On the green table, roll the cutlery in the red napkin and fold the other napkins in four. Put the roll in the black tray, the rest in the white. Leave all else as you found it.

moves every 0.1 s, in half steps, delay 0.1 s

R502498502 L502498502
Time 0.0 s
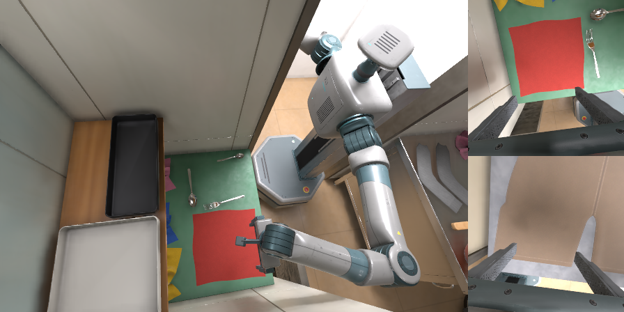C565 R524733454500600500488500599128e546675535 L542714260500600500487500599128e625660244

L489500517500500508500
L467504540498500519500
L449508560496500529500
L441508570495500534500
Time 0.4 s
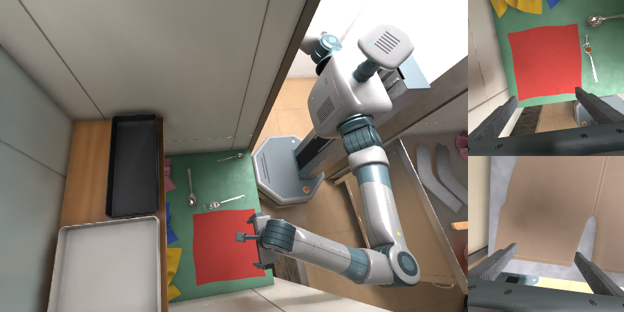C565 R524733453500600500488500599128e546675535 L539715264493600499487500599128e626660244

L440508572495500536500
L440506572495500536500
L439508570497502535500e484498503
L439506570497502535500e482496504
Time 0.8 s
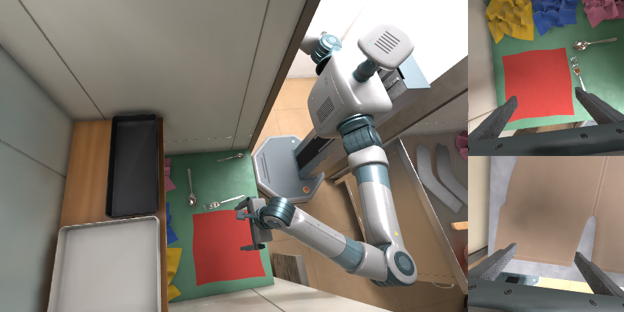C565 R524733454500600500488500599128e546675535 L528717276472596496487501599128e624661244

L439506568495500536500e477494505
L441506570495500536500e471498506
L441504570495500536500e465500507
L441504570497502535500e459500511
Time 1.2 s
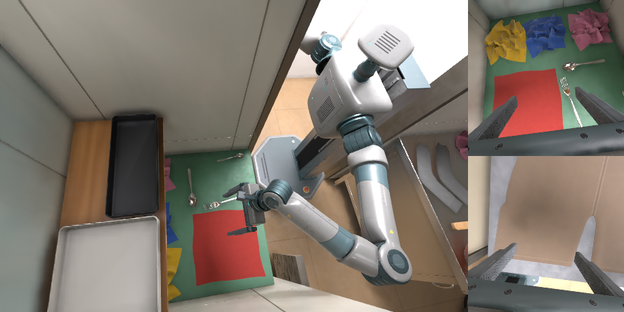C565 R524733454500600500488500599128e546675535 L516719289452587493487501599128e620660245

L455502557498502529500
hold
L494498511
hold
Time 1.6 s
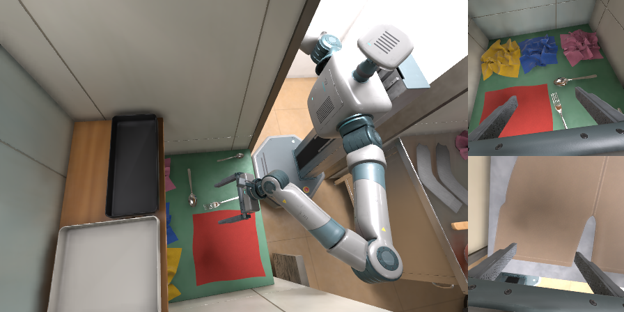C565 R524733454500600500488500599128e546675535 L509719297439579492487500599128e614660247

hold
hold
hold
hold
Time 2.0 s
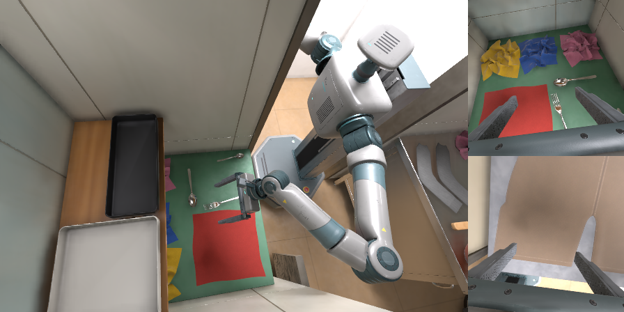C565 R524733454500600500488500599128e546675535 L509719297439579492488500599128e614660247

L504496501
hold
hold
L502496502
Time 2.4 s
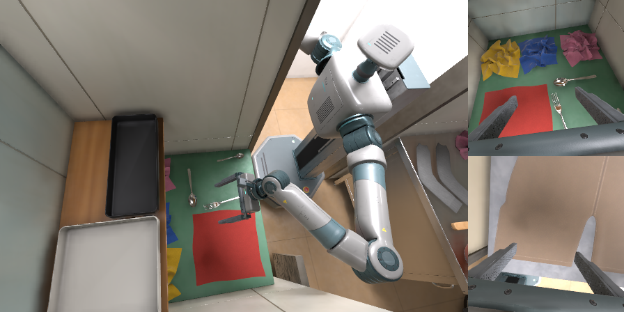C565 R524733454500600500488500599128e546675535 L509719297439579492488500599128e615660247

hold
hold
L494506509505486497493
L485514517511472494486
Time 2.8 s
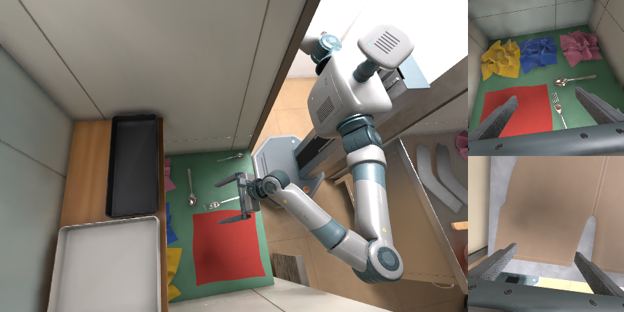C565 R524733454500600500488500599128e546675535 L509719297439579492487500599128e615660247

R500500502 L479522525516462490500
L477524527516462490493
L479522525516462490500
L481520525517462492493e434484534
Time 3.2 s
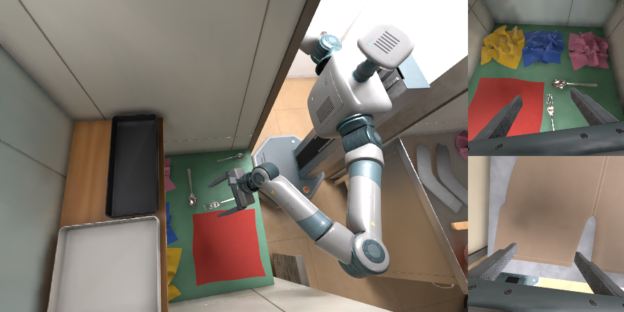C565 R524733454500600500488500599128e546675535 L505723301446583487465492593107e604657251

L481520525517460492500
L481522525517462492493
L481522525516462490500
L479522525516462490493
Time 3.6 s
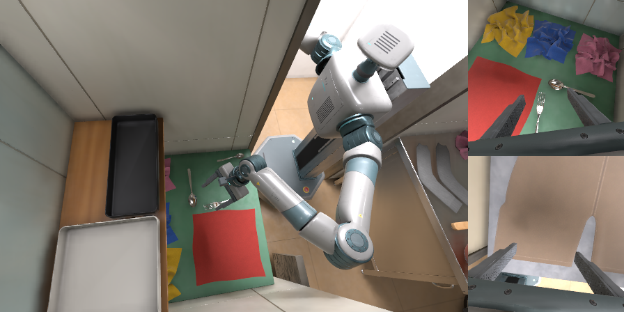C565 R524733454500600500488500599128e546675535 L501727305454588484443485581093e593655257

L479520527516462490500
L479522527516462490494
L479520527517462492500e450502535
L479520527517462492493e452504535
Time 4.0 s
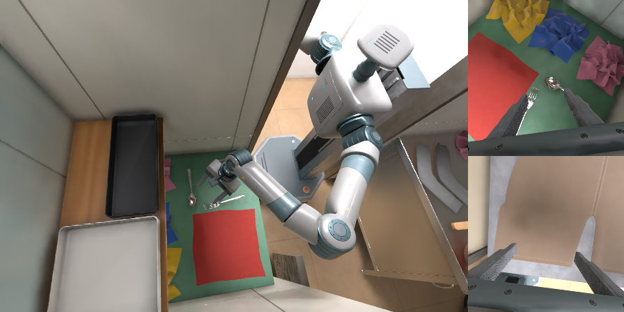C565 R524733454500600500488500599128e546675535 L497732310464592483424482563080e583655263

L481520526517462492500e454506534
L481522526518462490493e456510534
L479522527516462490500
L479520527517462492493
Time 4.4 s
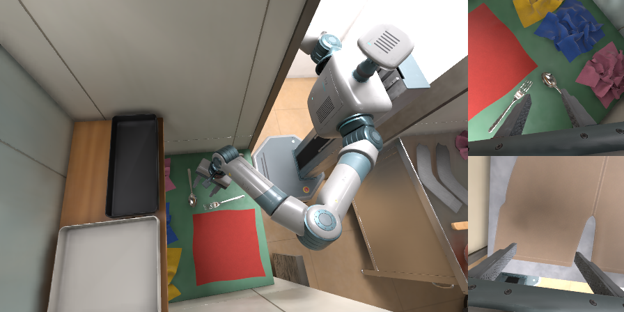C565 R524733454500600500488500599128e546675535 L493736315474595486410481540066e575656269

L480520529517462492500
L479520527517462492493
L480520529517462492500
L480520529516460490493
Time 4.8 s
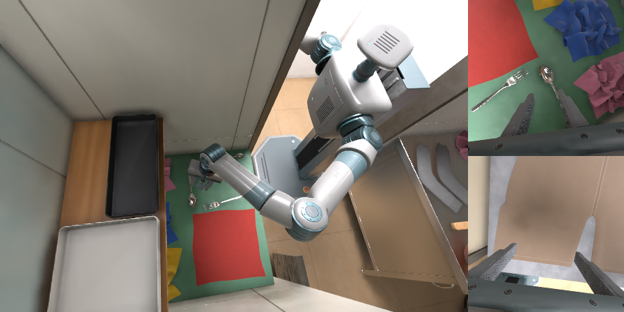C565 R524733454500600500488500599128e546675535 L489740320482598491403484515052e569659275

L480520529516462490500
L479520527517464492500
L486512519511476496500
L496506509506488499500
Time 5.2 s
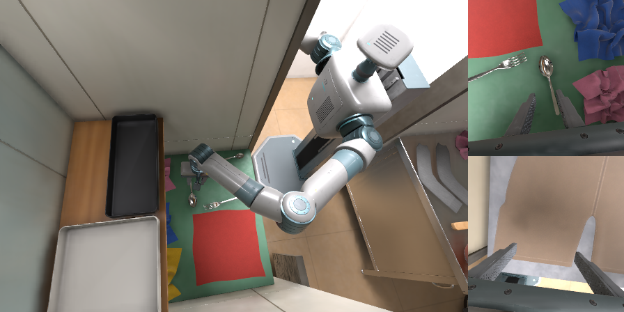C565 R524733454500600500488500599128e546675535 L485744325489599498401489491045e563663280

L500498502
hold
hold
hold
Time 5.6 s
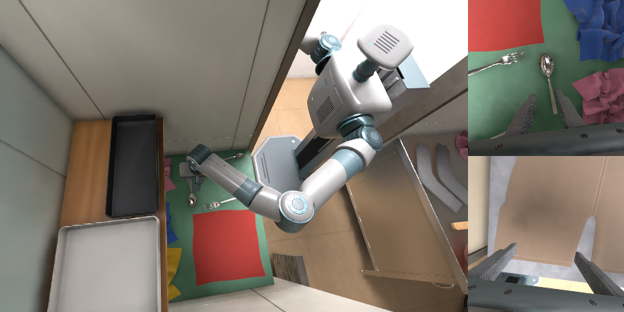C565 R524733454500600500488500599128e546675535 L484744326490599499401490488045e562664281

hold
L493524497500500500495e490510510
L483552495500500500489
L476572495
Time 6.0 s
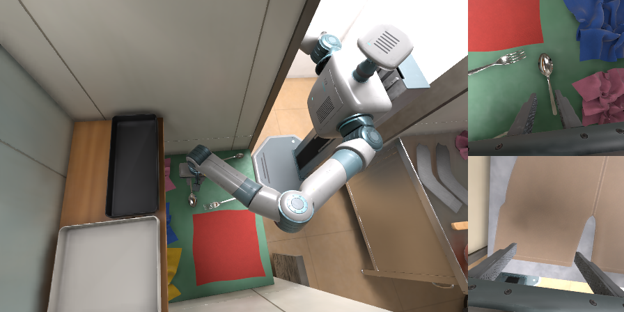C565 R524733454500600500488500599128e546675535 L483747325490599499401490488034e562664281

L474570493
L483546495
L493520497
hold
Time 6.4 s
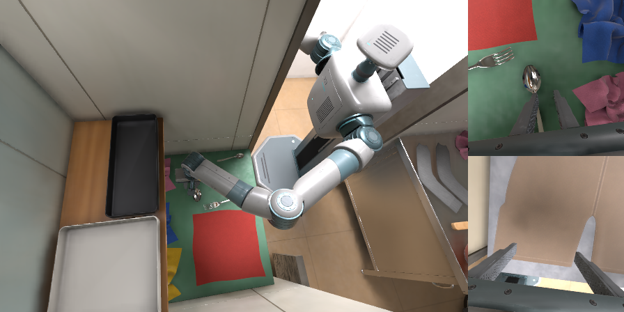C565 R524733454500600500488500599128e546675535 L479758325490600499401490488034e558671284

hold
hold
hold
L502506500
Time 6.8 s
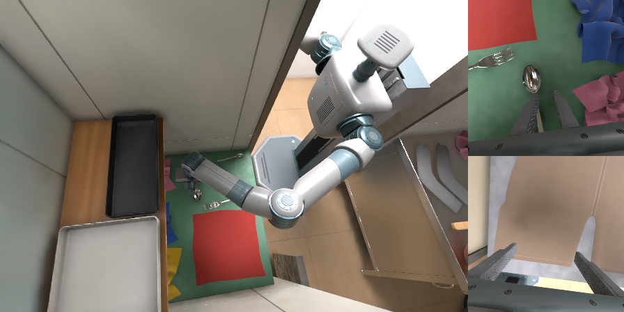C565 R524733454500600500488500599128e546675535 L479758325490599499401490488034e558671284

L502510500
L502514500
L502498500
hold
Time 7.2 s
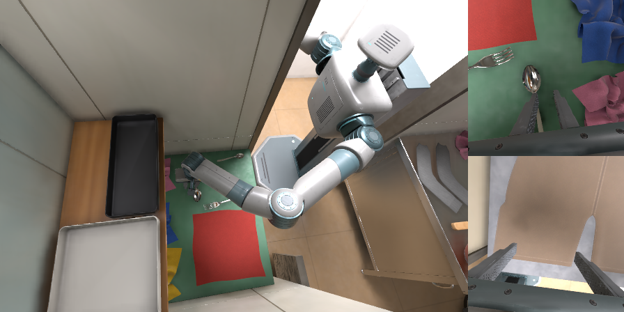C565 R524733454500600500488500599128e546675535 L479758325490600499401490488034e558671284

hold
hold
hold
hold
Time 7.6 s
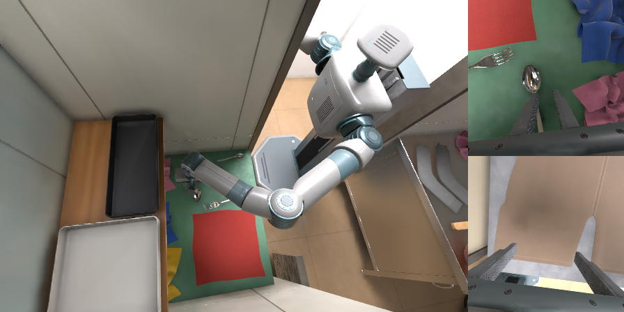C565 R524733454500600500488500599128e546675535 L479758325490600499401490488034e558671284

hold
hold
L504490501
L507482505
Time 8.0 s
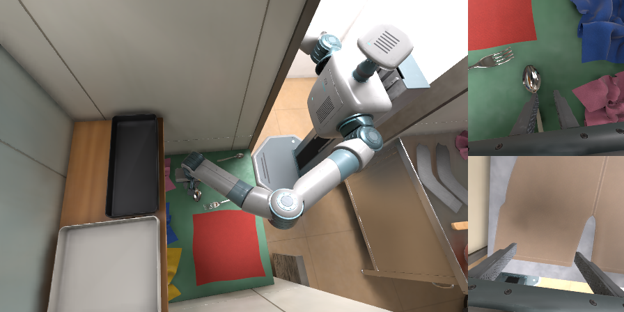C565 R524733454500600500488500599128e546675535 L479758325490599499401490488034e558671284

L514480509
L524486515500500500503
L529494520
L527498521
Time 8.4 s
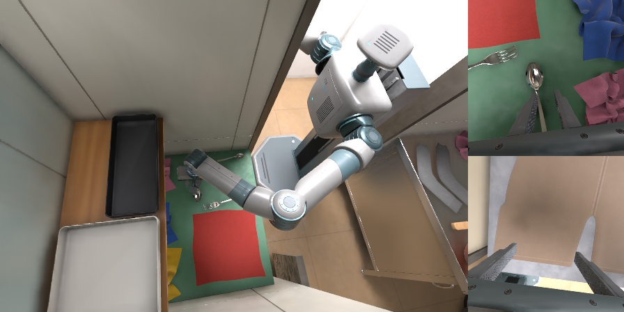C565 R524733454500600500488500599128e546675535 L482755327490599499401490488037e559670283

L519500514
hold
L504498501
hold
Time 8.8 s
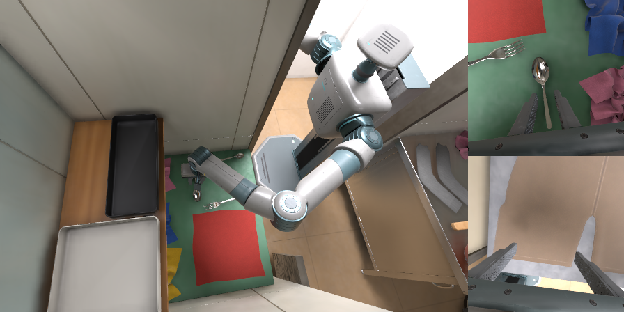C565 R524733454500600500488500599128e546675535 L484755329490599499401490488037e560669282

hold
hold
hold
L502508502
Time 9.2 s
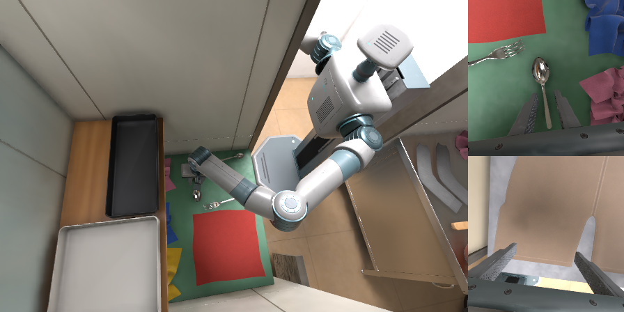C565 R524733454500600500488500599128e546675535 L484755329490599499401490488037e560669282

L502518502
L502526502
L502526502
L502518502
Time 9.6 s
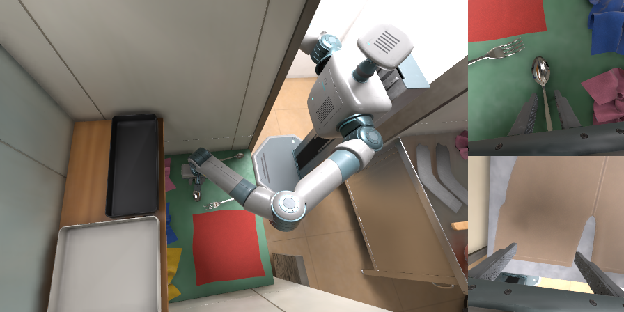C565 R524733454500600500488500599128e546675535 L484759329490600499401490488037e559671282

hold
hold
hold
L502498502500500500493
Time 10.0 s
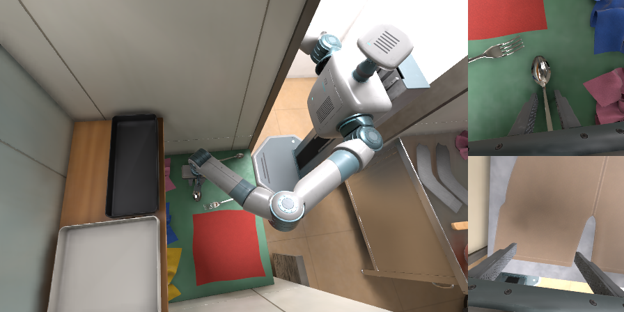C565 R524733454500600500488500599128e546675535 L485760329490599499401490488037e559672283

hold
L502498502500500500493
hold
L502498500500500500493
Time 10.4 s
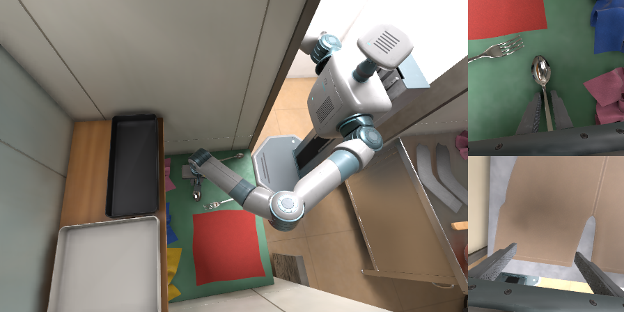C565 R524733454500600500488500599128e546675535 L485760329490599499401490488023e559672283

hold
L502498500500500502494
hold
L502498500500500500497
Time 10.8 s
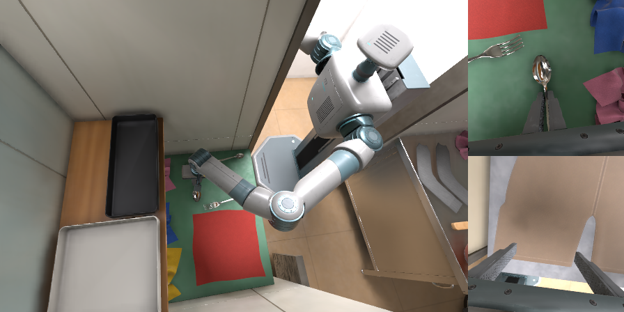C565 R524733454500600500488500599128e546675535 L485760329490599499401490488009e559672283

hold
L502498500500500500497
hold
hold
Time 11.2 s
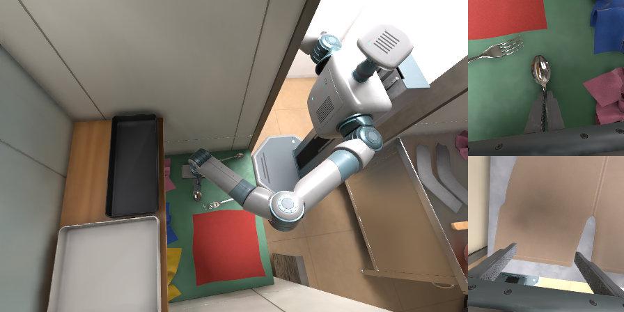C565 R524733454500600500488500599128e546675535 L484760329490599499401490488006e559672283

hold
L502498500500500500504
L504494499
L505478497e500482502
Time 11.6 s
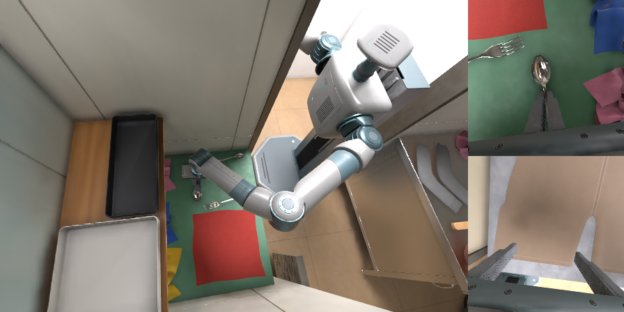C565 R524733454500600500488500599128e546675535 L485760329490599499401490488006e559672282

L509458496e505474497
L513442493
L515444493
L509460496
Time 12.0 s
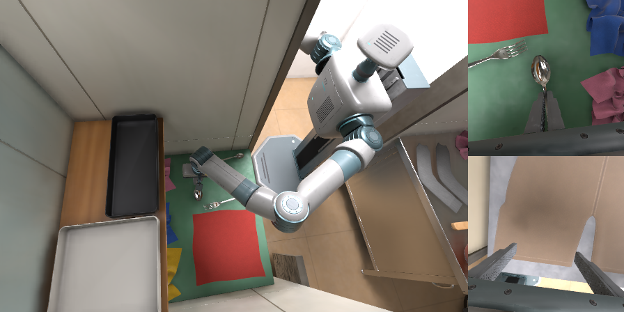C565 R524733454500600500488500599128e546675535 L486753329489599499401489488006e561668281

L506480499
hold
hold
hold
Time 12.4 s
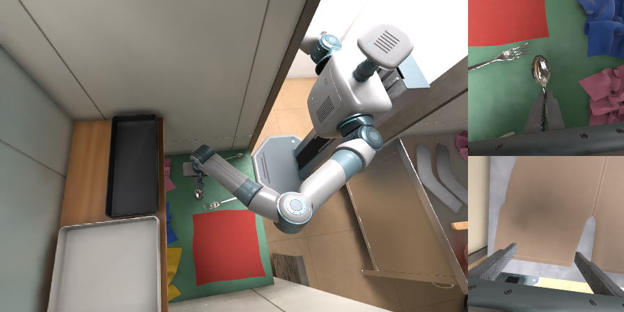C565 R524733454500600500488500599128e546675535 L487750328490599499401490488006e562666280

L513498483500512500500
L526498468498526498500
L533498454498536498500
L535498454498538498500
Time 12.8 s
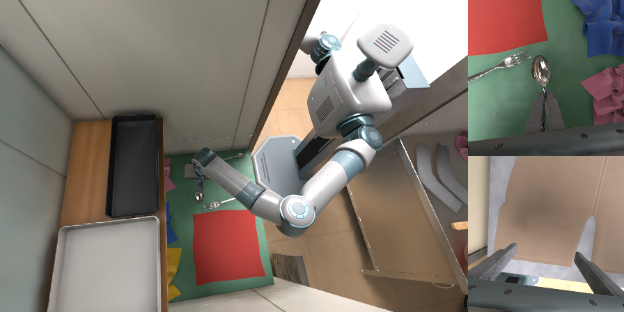C565 R524733454500600500488500599128e546675535 L489750325490599499401490498006e564666278

L535498454499536496500
L534498456499536496500e531498471
L533498454497536496500e533498471
L533498454497538496500
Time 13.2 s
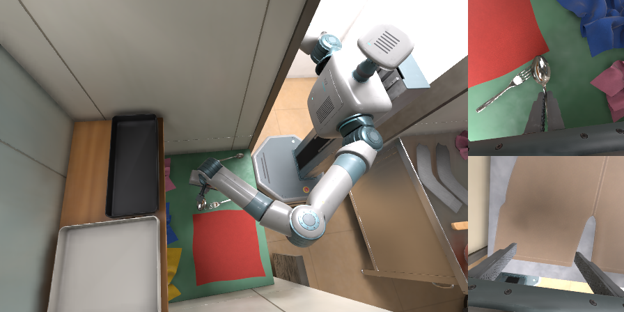C565 R524733454500600500488500599128e546675535 L495750316492600501403492521006e570667271

L535498454497538496500
L533498454497538496500
L533498454498536498500
L534498456498536498500
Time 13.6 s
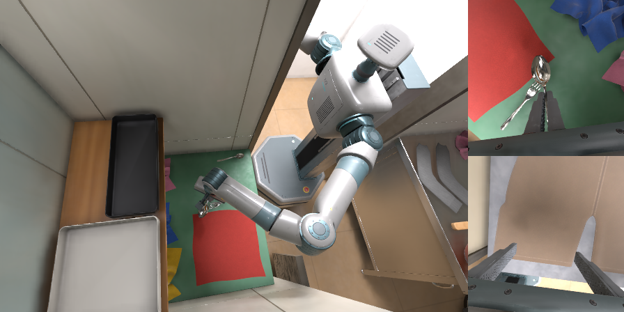C565 R524733454500600500488500599128e546675535 L501750308493600501410494544006e577667265

L535498454498536498500
L535498454497538496500
L533498454499538496500
L534498456499538496500e529500482
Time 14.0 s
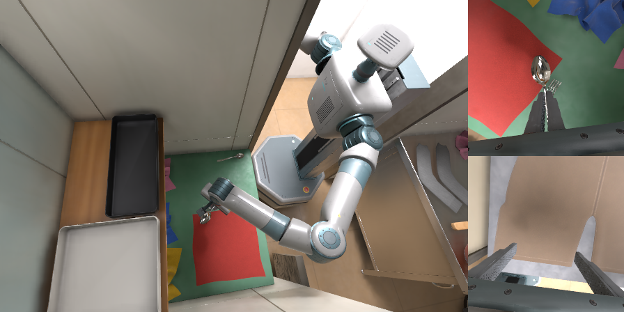C565 R524733454500600500488500599128e546675535 L507750299495600501423496563006e584668260

L533498454498536498500
L533498454498536498500
L533496454498536498500
L533496454497538496500
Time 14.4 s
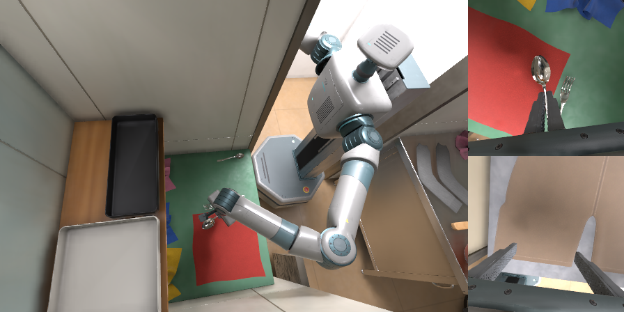C565 R524733454500600500488500599128e546675535 L512750291496600501440497580006e591669256

L534498456497538496500
L532502457498536498500
L532506457498534498500
L530510457500530498500
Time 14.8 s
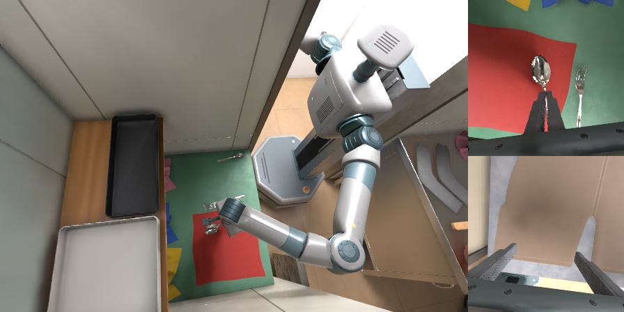C565 R524733454500600500488500599128e546675535 L518750283498600500460499592006e597670252

L530512459500528498500
L529514461500526498500
L525516464500526498500e521504492
L522518469500526498500
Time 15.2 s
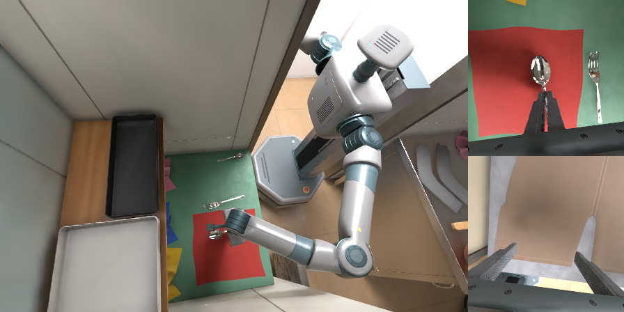C565 R524733454500600500488500599128e546675535 L523753275499600500477499597006e603672249

L518518478500518498500
L513520485
L507522492
L504522499
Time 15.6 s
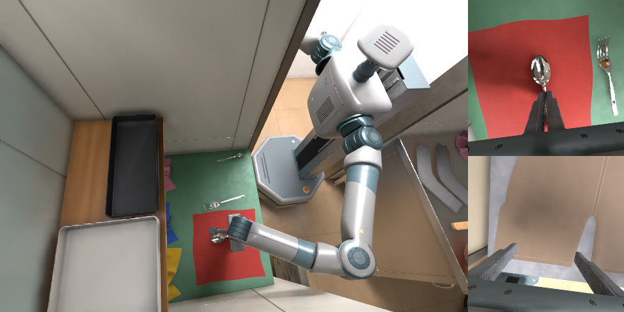C565 R524733454500600500488500599128e546675535 L526757271501600500487500599006e606673248

L500514502
hold
hold
L502496502
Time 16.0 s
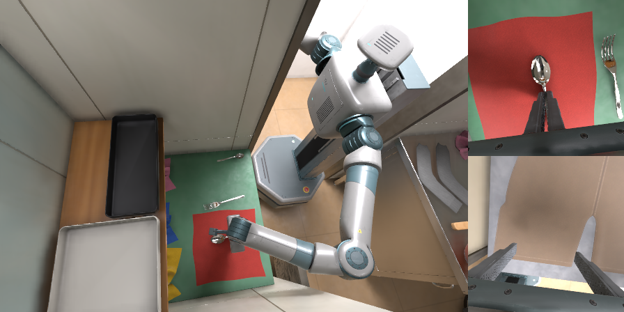C565 R524733454500600500488500599128e546675535 L526760270501600500487500599006e606674248

hold
hold
hold
L502500502
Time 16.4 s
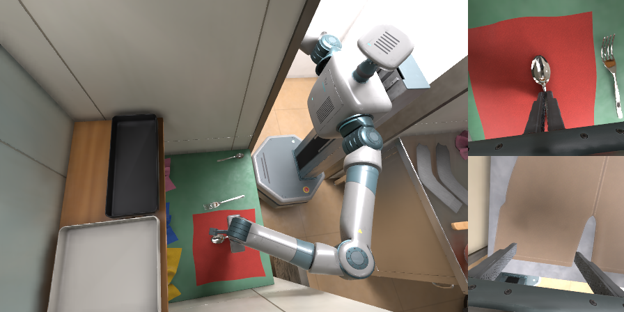C565 R524733454500600500488500599128e546675535 L526760270501600500487500599006e606674248

L502502502500500502510
L502502502500500502507
hold
hold
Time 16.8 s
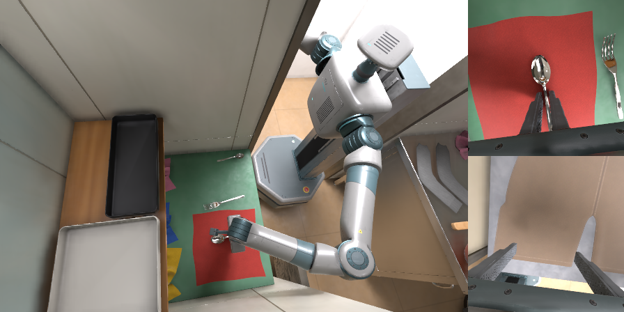C565 R524733454500600500488500599128e546675535 L526760270500600501487499599013e606674248

L500496502500500500513
hold
hold
hold
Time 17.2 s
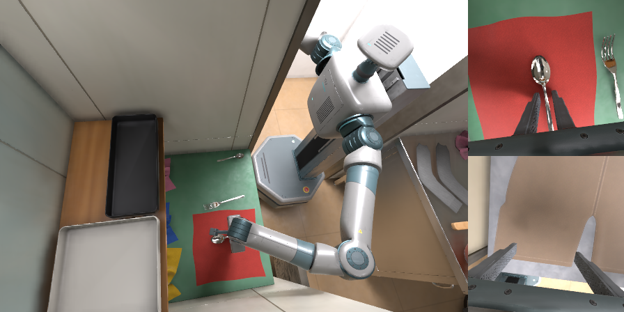C565 R524733454500600500488500599128e546675535 L526760270500600501487499599026e606674248

L502492502
L502466502
L502440502
L502444502
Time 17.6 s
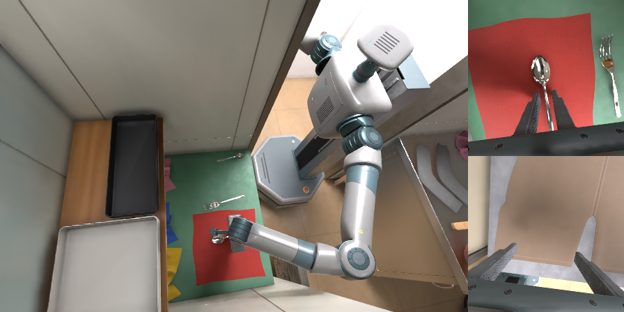C565 R524733454500600500488500599128e546675535 L526757270500600501487499599026e607674248

L502468502
hold
hold
hold
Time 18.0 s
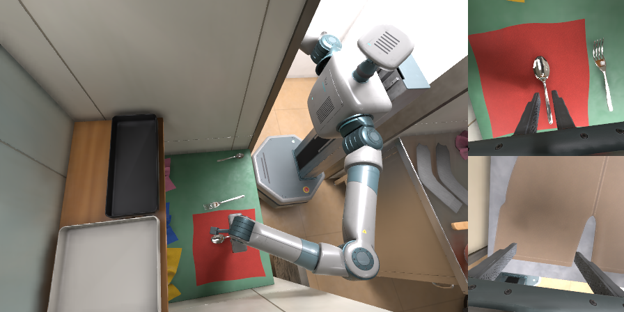C565 R524733454500600500488500599128e546675535 L526752270500600501487499599026e608672247

L495496534500496500503
L490494568500492500504e461486517
L485492591498490500500
L483492595498488500500
